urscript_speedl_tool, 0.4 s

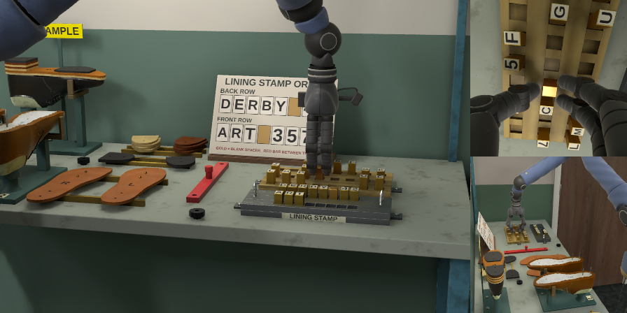R 180 441 1623, 0 100 0, -18 0 -98, 23, tips 0 -23 177, 15 22 178, -15 22 179. Base. Camera 1294, 0 25 97, 100 1 0

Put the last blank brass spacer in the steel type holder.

speedl(in_tool([-0.002, 0.000, 0.007, -0.01, 0.00, -0.18]), a=5)
rq_move(238)
set_thumb([0.000, 0.018, 0.000])
set_index([0.000, -0.017, 0.000])
set_middle([0.000, -0.011, -0.002])
set_base([0.000, 0.000, 0.000])
